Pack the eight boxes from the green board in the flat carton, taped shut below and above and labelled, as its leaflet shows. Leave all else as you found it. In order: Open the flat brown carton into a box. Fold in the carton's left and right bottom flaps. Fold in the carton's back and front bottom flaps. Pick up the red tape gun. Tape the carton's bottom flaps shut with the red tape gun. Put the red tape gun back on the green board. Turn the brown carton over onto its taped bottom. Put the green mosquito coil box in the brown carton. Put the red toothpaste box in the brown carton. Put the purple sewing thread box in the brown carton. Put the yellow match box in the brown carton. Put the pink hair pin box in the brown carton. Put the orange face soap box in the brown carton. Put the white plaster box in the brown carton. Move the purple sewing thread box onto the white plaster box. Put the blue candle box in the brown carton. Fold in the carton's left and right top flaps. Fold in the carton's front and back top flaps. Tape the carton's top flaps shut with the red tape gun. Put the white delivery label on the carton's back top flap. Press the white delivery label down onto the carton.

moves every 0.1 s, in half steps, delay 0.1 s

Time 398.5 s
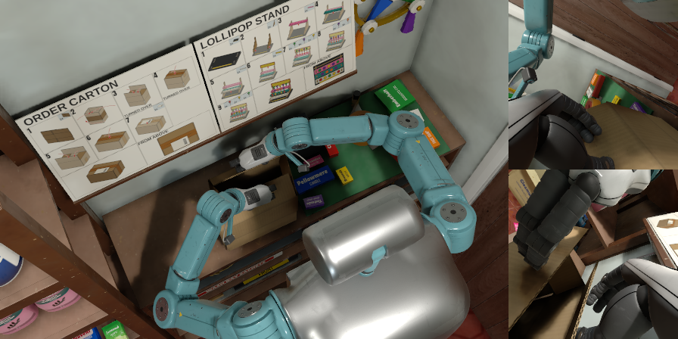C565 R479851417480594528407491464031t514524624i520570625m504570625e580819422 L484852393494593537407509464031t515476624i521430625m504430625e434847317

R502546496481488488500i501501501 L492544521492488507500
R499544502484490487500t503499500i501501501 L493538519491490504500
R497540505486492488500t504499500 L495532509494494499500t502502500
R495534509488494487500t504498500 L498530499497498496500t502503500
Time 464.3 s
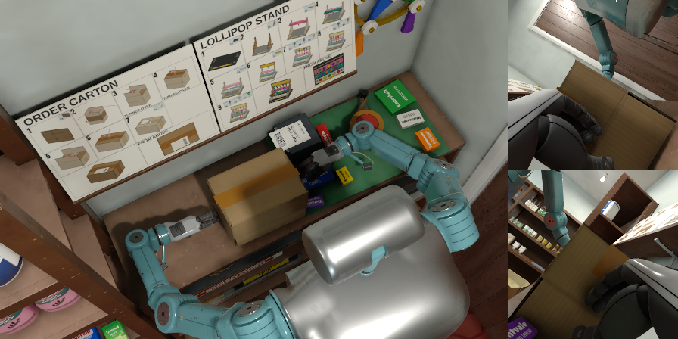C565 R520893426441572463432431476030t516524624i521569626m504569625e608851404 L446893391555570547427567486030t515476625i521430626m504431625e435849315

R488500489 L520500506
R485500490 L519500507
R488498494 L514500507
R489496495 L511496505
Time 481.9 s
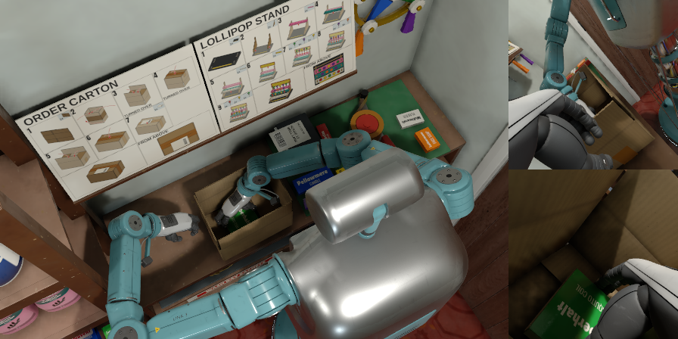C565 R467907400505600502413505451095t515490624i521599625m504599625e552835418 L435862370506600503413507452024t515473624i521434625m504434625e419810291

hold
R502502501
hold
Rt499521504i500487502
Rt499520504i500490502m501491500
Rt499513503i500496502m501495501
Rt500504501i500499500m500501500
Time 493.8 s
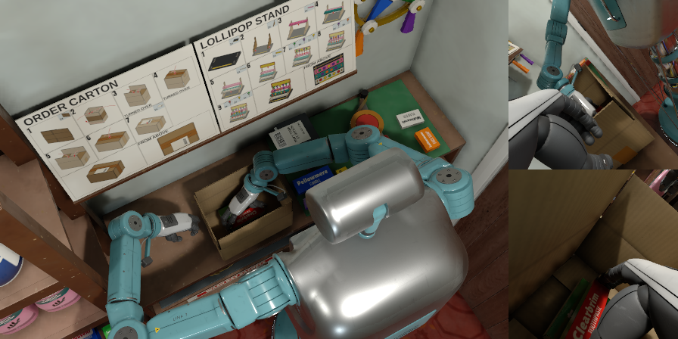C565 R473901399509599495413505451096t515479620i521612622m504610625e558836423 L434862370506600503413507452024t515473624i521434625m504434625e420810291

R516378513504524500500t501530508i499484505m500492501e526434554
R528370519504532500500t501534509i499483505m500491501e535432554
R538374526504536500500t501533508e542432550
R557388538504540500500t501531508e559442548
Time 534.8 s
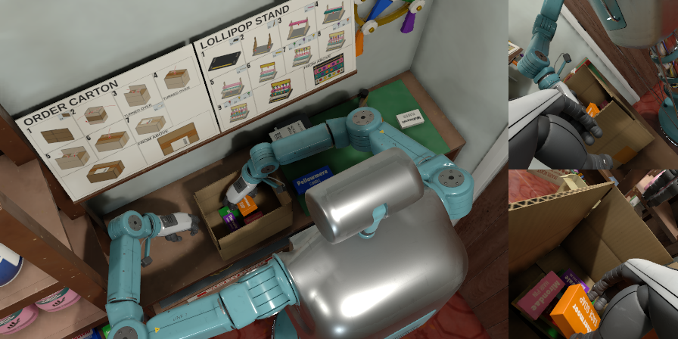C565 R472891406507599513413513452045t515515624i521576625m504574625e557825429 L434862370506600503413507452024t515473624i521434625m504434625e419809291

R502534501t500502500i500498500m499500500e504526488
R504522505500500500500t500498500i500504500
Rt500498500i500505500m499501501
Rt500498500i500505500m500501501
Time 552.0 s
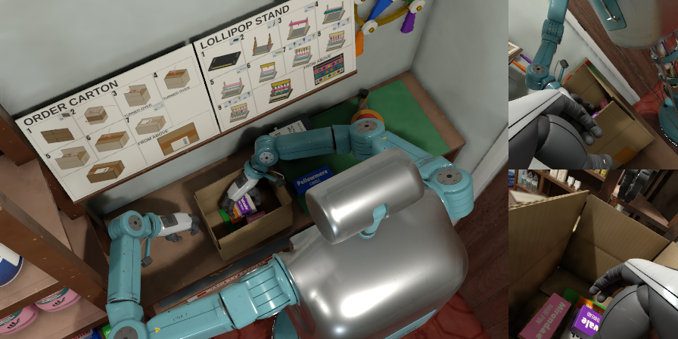C565 R473892402509597479408500460072t515504624i521590625m504590626e560834426 L434862370506600503413507452024t515473624i521434625m504434625e419810291

R516488486504494502500
R520496483504494502500
R522498480504494502500
R523500480504492502500
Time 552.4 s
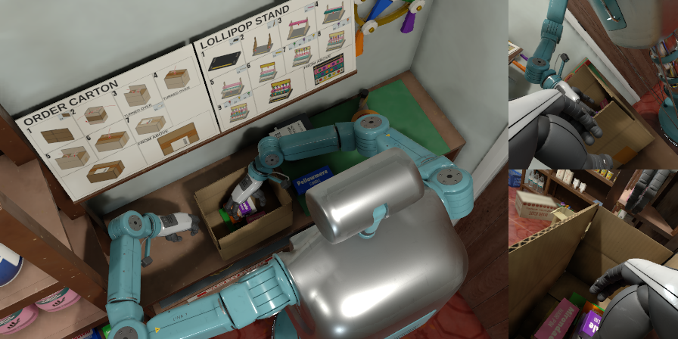C565 R477890399509598482410500456074t515502624i521591625m504591626e563833429 L434862370506600503413507452024t515473624i521434625m504434625e419810291

R523500480504492502500
R521504481504492502500
R514512487
R508522493e503504499
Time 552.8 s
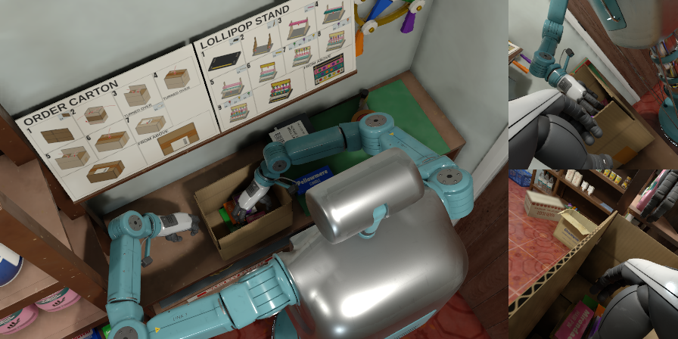C565 R481890395508598485412500452074t515502624i521591625m504591626e567833430 L434862370506600503413507452024t515473624i521434625m504434625e419810291

R504528497
R500526500
R495518497500498500500
R488506494
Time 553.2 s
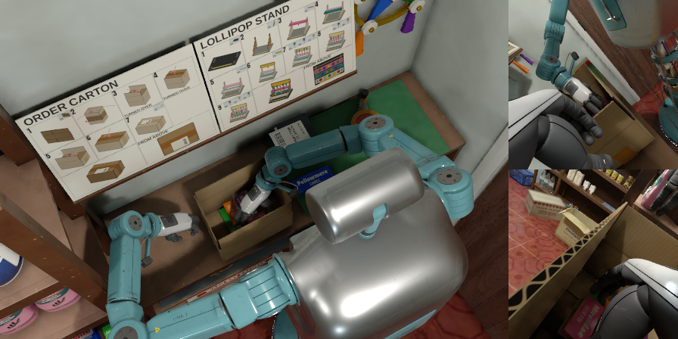C565 R482895394508598485413500451074t515502624i521591625m504591626e567835429 L434862370506600503413507452024t515473624i521434625m504434625e419810291

R484500492
R486500493
R489500495
R492500494
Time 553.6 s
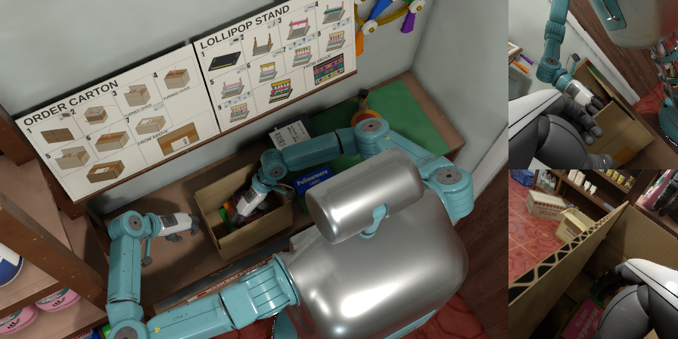C565 R479896393508598485413500451074t515502624i521591625m504591626e564836427 L434862370506600503413507452024t515473624i521434625m504434625e419810291

hold
R498500499
hold
hold
R502468501500506500500
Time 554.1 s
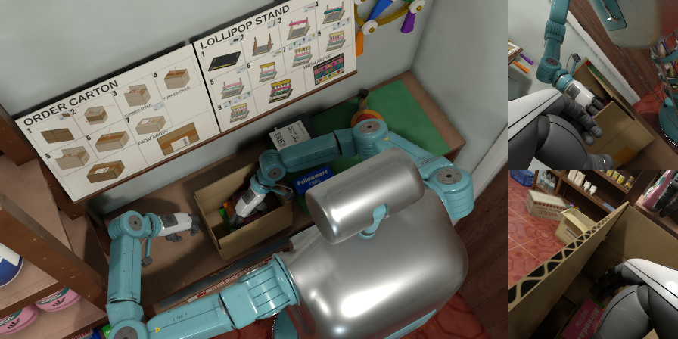C565 R478896392508599485413500451074t515502624i521591625m504591626e563836427 L434862370506600503413507452024t515473624i521434625m504434625e419810291

R506432505502514501500t500504500i500497500m500497500
R521408520504534502500t500503500i500498500m500499499
R536396532504554502500t500507500i500496500m500498499
R543394535506564501500t500503500i500497500m500497500
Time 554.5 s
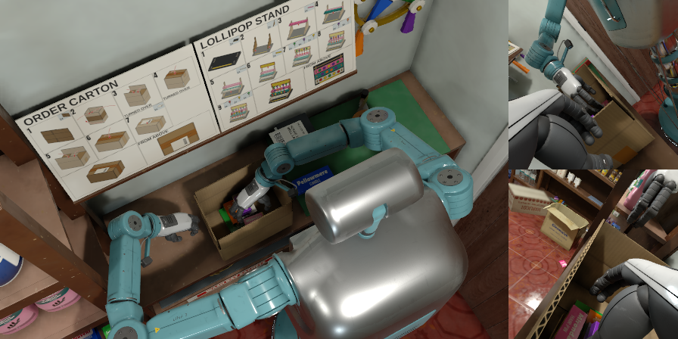C565 R481881395505599486406500467070t515505624i521589625m504590625e567830432 L434862370506600503413507452024t515473624i521434625m504434625e420810291

R544400536506568501500t500505500i500497500m500498500
R553416541506570501500t501500500i500499500m500498500
R569436551506570501500t500499500m500499500
R586464560507568499500
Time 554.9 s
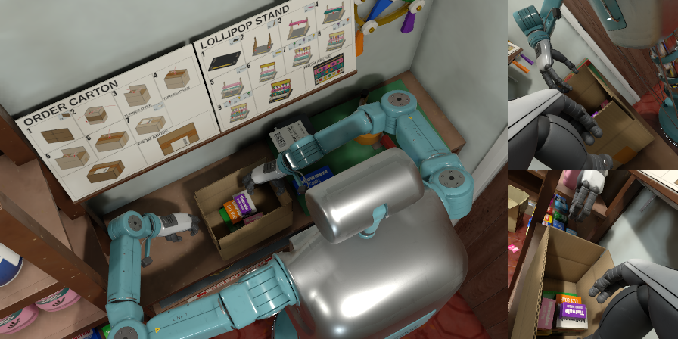C565 R492861404497600491401499516063t515508624i521586625m504587625e579822440 L434862370506600503413507452024t515473624i521434625m504434625e420810291

R597494565505568498500t500499500e573496510
R593536563505566496500
R581574557505562496500
R565604549505556494500
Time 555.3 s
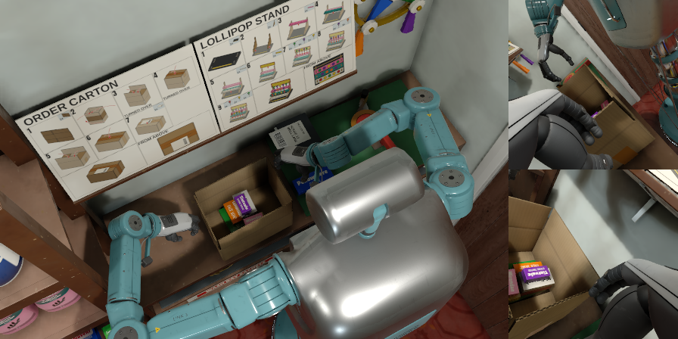C565 R510863418494600497420497561064t515507624i521586625m504587625e594822442 L435862370506600503413507452024t515473624i521434625m504434625e420810291

R552618542504552493500
R548624538503548495500e523556469
R544620536503542495500e520548470
R538600531502530496500e520536474
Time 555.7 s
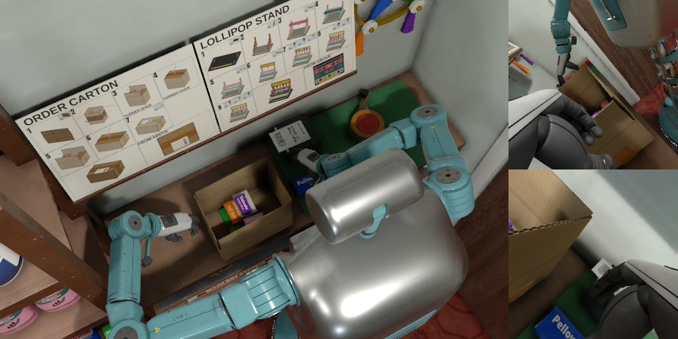C565 R521884426497600501445498583064t515507624i521586625m504587625e603835436 L434862370506600503413507452024t515473624i521434625m504434625e420810291

R528574523501516498500
R516542513501506498500
hold
hold
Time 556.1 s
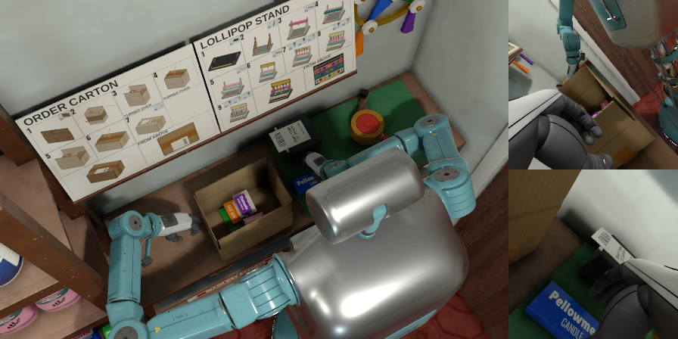C565 R527901431499600502458498591064t515507624i521586625m504587625e606840432 L435862370506600503413507452024t515473624i521434625m504434625e420810291

hold
hold
R500516500
R500532500t500503500i500497500m500497500
R500536500t500509500i500491500m500492500
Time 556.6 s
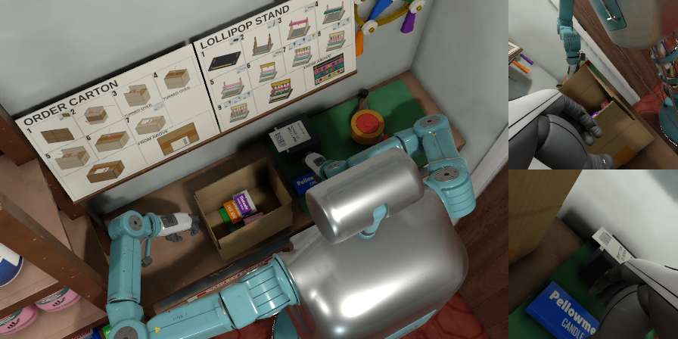C565 R527902431499600502458498591064t515507624i521586625m504587625e606841432 L434862370506600503413507452024t515473624i521434625m504434625e420810291

R500530500t500502500i500499500m500499500
R500520500t500506500i500497500m500499500
R500510500t500503500i500496500m500496500
R500502500t500504500i500495500m500495500
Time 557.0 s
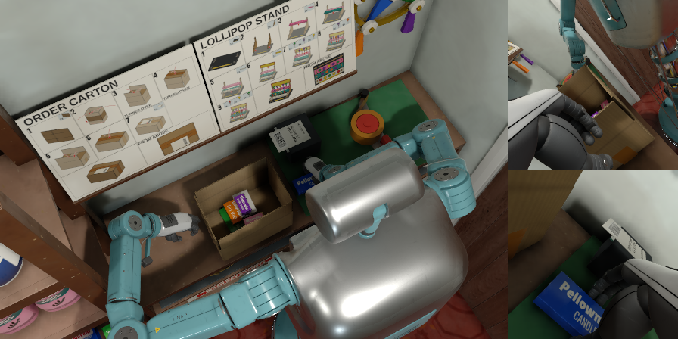C565 R527908431500600502458498591055t515512624i521582625m504583625e606843430 L434862370506600503413507452024t515473624i521434625m504434625e420810291

Rt500504500i500495500m500495500
Rt500501500i500499500m500501500
R500494500t500505500i500497500m500499500
R500466500500498500500t500509499i500494500m500498500e503484513
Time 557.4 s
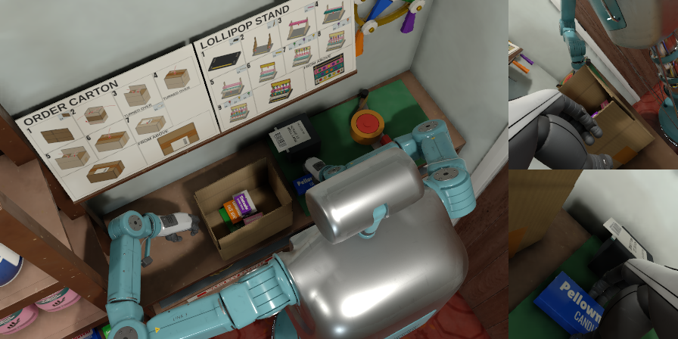C565 R527908431499600502458498591048t515515624i521578625m504579625e606844430 L434862370506600503413507452024t515473624i521434625m504434625e419810291

R497430501500494500500t501512498i500493499m500497499e504468522
R490396497500480500500e509450531
R481372493500464500500t501512498i499490498m500495499e510434539
R478362491500452500500e510422541
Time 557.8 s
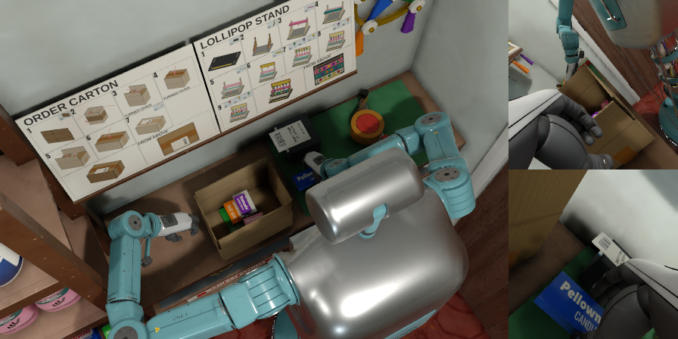C565 R526899431499600502454498589046t515517624i521578626m504579625e607837434 L434862370506600503413507452024t515473624i521434625m504434625e420809291

R471362487497444501500e507416539
R459368479497438501500e493416535
R445382467498434499500
R421416448500430500500
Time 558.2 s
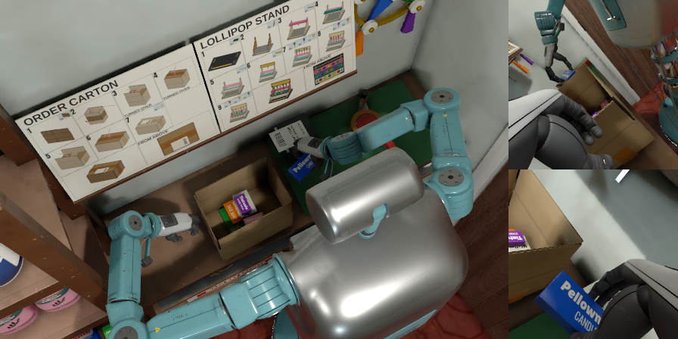C565 R521870429498600501426498567045t515517624i521577625m504578625e608820442 L435862370506600503413507452024t515473624i521434625m504434625e419810291

R400450436502430501500
R393474437502430501500
R397484443500430500500e405478497
R405490449499428502500
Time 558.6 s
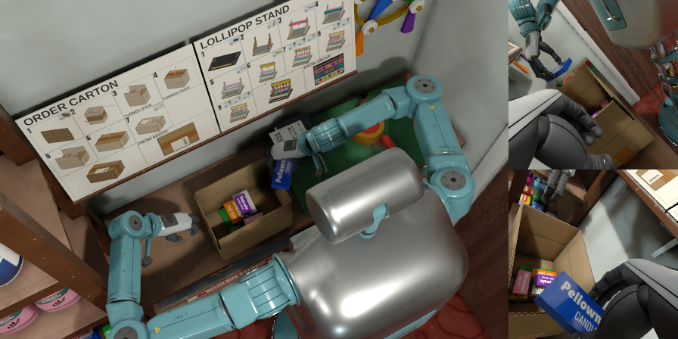C565 R501854416498600501401498515045t515517624i521577625m504578625e591812445 L434862370506600503413507452024t515473624i521434625m504434625e419810291

R414496454499430502500
R425524453499438502500
R439556453499448502500
R454596467500466500500
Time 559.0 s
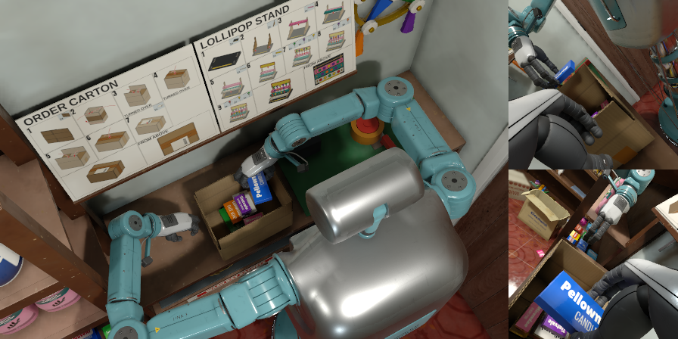C565 R482854405498600499406498466045t515517624i521577625m504578625e572811441 L434862370506600503413507452024t515473624i521434625m504434625e420810291

R465622489502484501500
R479626501e481562470
R489612503e489552474
R495586504
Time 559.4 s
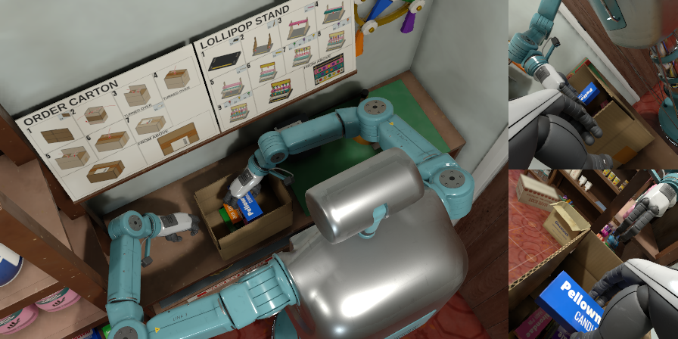C565 R474877401499600499413498451045t515517624i521577625m504578625e564823434 L434862370506600503413507452024t515473624i521434625m504434625e419810291

R499560502t500509499i500493499m500497500
R500532500t500503500i500498500m500499500
R500512500t500499500i500501500m500501500
Rt500499500
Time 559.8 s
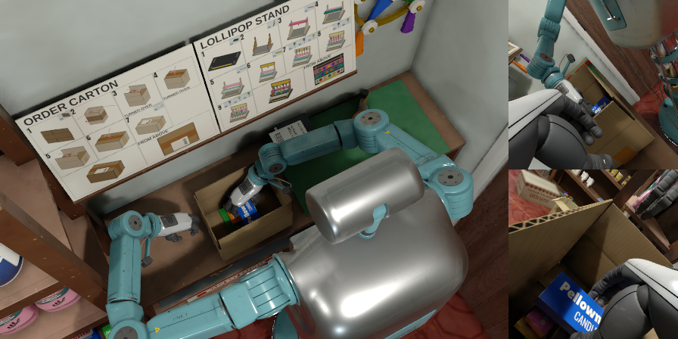C565 R473891401498600499413498451046t515516624i521577625m504578625e563830430 L434862370506600503413507452024t515473624i521434625m504434625e420810291

R502502501t500498500i500502500m500502500
Rt500498500i500503500m500503500
Rt500495500i500505500m500505500
hold
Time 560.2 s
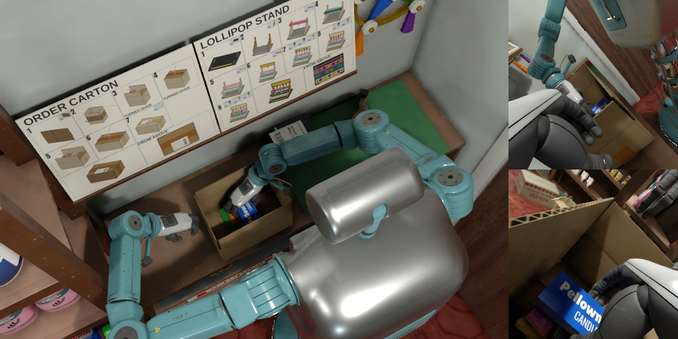C565 R474891401498600499413498452051t515514624i521579625m504580625e563830430 L434862370506600503413507452024t515473624i521434625m504434625e419810291

hold
hold
R504466505 L512496515
R514432512t500504500i500497500m500497500 L528494532499500502500
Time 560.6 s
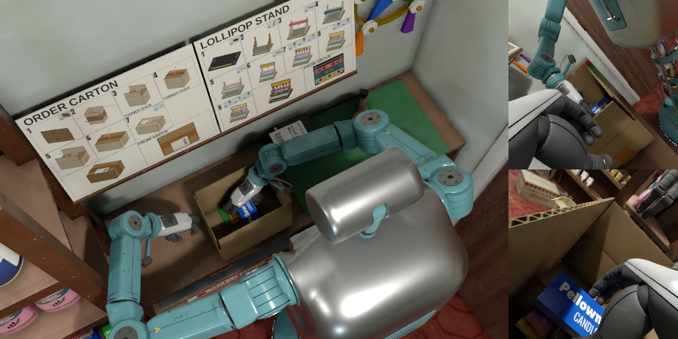C565 R474891401498600499413498452058t515510624i521583625m504584625e563830430 L434862370506600503413507452024t515473624i521434625m504434625e419810291

R536406530t500510500i500491500m500492500 L543492549498500504500
R558394545499500497500t500513500i500488500m500488500 L551492558498500504500
R569392553t500511500i500488500m500488500e566434547 L557490565498500504500
R575402556502498496500t500503500i500496500m500496500 L560492567498500504500
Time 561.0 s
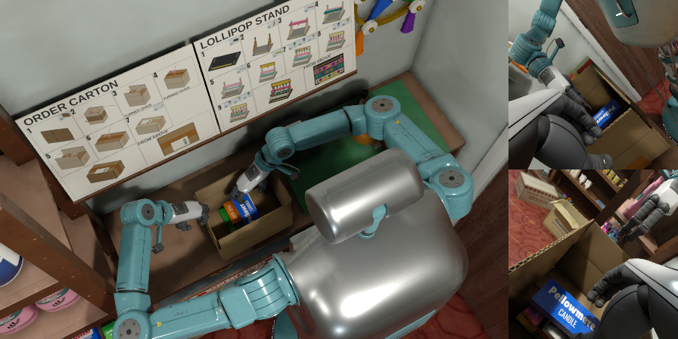C565 R481873407498600500412498452043t515518624i521576625m504577625e571821438 L442860380504600502413505452024t515473624i521434625m504434625e420820300

R589442563t500503499i500497499m500499499 L559494566497500505500
R602480568499500497500t500500499i500498500m500498500 L554496561
R600496564t500503500i500496500m500496500 L547496553500500504500
R580494550t500503501 L537498541
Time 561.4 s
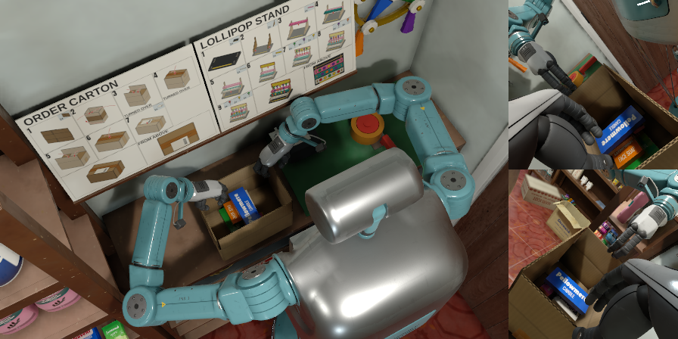C565 R499860420499600500413500451032t515524624i521569625m504571625e590813445 L454859393501600500412501452024t515473624i521434625m504434625e421829317

R543496526m500497500 L520498523
R513498509t500501500i500499500m500499500 L505500507
Rt500506498i500495499m500497499
Rt500501500i501500500m500499500
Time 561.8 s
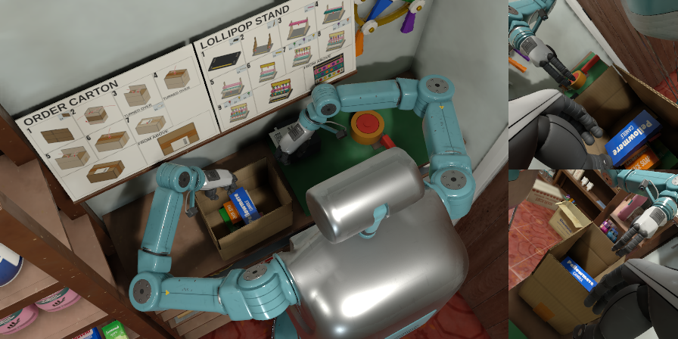C565 R510859427500600500413500451026t515526625i521566625m504567625e601813445 L459859399500600500412500452024t515473624i521434625m504434625e423831324

Ri500501500
B497503500
B489513499
B479525499
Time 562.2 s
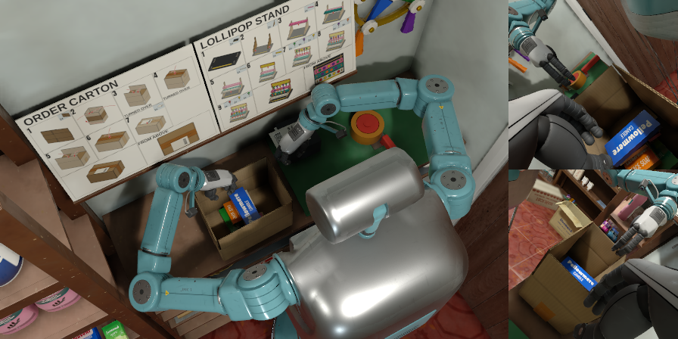C565 R510859427500600500413500451024t515527625i521566625m504566625e600813444 L459859399500600500412500452024t515473624i521434625m504434625e423831324

B473532499
B473532498
B479524498
B490512499
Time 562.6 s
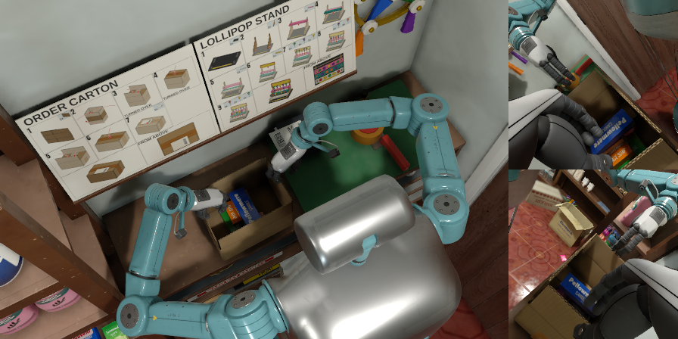C565 R503858410500600500412500452024t515527625i521566625m504566625e595813429 L453859383500600501412500452024t515473624i521434625m504434625e416831309

hold
hold
hold
hold
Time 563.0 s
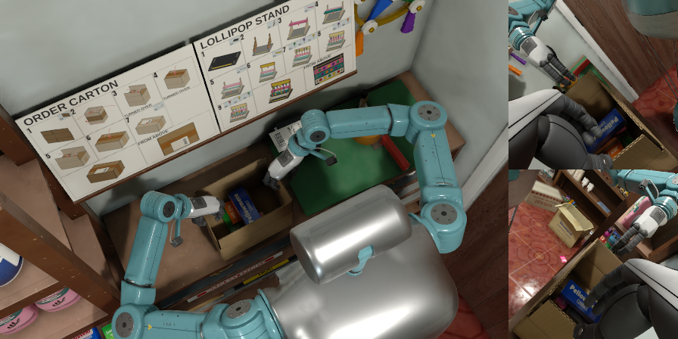C565 R502859408500600500412500452024t515527625i521566625m504566625e593813425 L452859381500600500412500452024t515473624i521434625m504434625e415831305

hold
hold
hold
hold
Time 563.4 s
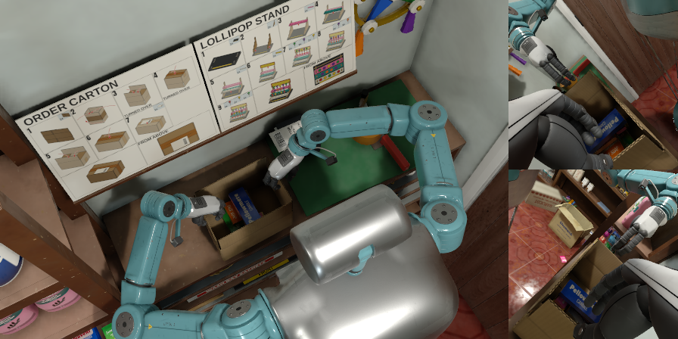C565 R502859408500600500412500452024t515527625i521566625m504566625e593813425 L452859380500600500412500452024t515473624i521434625m504434625e415831306

R489518521 L490518520
R479538541 L481538538
R483552534 L484552532
R492554512 L494554513500498500500
